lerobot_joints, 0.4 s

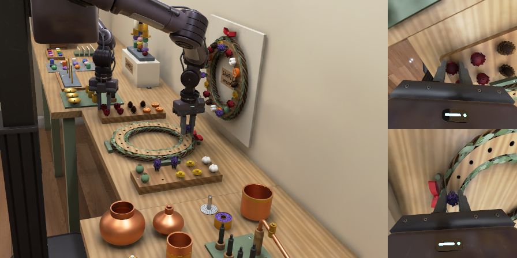R joints 70 7 -109 66 -62 -10 51, 463 -12 48, 0 1 -100, -99 -16 0, 23. L joints 31 78 -91 120 -38 -35 -1, 212 301 42, 0 0 -100, 90 -44 0, 27. Torso joints 856. Base. Camera -73 -1307 664, 37 84 -40, 93 -37 7
{"right_j1.pos": 69.5, "right_j2.pos": 7.0, "right_j3.pos": -109.2, "right_j4.pos": 66.2, "right_j5.pos": -61.7, "right_j6.pos": -10.1, "right_j7.pos": 51.0, "right_grip.pos": 21, "left_j1.pos": 31.4, "left_j2.pos": 78.1, "left_j3.pos": -90.6, "left_j4.pos": 120.1, "left_j5.pos": -38.4, "left_j6.pos": -35.1, "left_j7.pos": -1.4, "left_grip.pos": 24, "t1.pos": 856.2, "forward.pos": 0.0, "left.pos": 0.0, "turn_left.pos": 0.0}

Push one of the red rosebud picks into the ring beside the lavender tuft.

{"right_j1.pos": 68.3, "right_j2.pos": 6.2, "right_j3.pos": -109.8, "right_j4.pos": 63.9, "right_j5.pos": -60.5, "right_j6.pos": -10.1, "right_j7.pos": 50.0, "right_grip.pos": 0, "left_j1.pos": 31.5, "left_j2.pos": 78.1, "left_j3.pos": -90.6, "left_j4.pos": 120.1, "left_j5.pos": -38.5, "left_j6.pos": -35.0, "left_j7.pos": -1.3, "left_grip.pos": 0, "t1.pos": 856.0, "forward.pos": -0.1, "left.pos": -0.1, "turn_left.pos": 0.0}
